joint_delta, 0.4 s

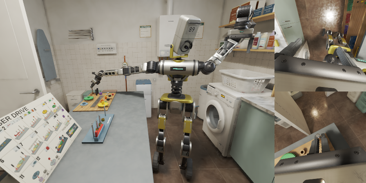R joints 119 115 -105 32 -114 43 12, -14 -928 100, 1 -68 -73, -100 -2 0, 8. L joints 24 141 12 103 149 -110 19, 229 332 466, 0 0 -100, 0 -100 0, 110. Torso joints 463. Base. Camera 1208 17 507, -90 -30 -32, -30 95 -3

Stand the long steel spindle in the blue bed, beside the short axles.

R445532557610449550579492 L501499499502499502500500 T501 B500500500
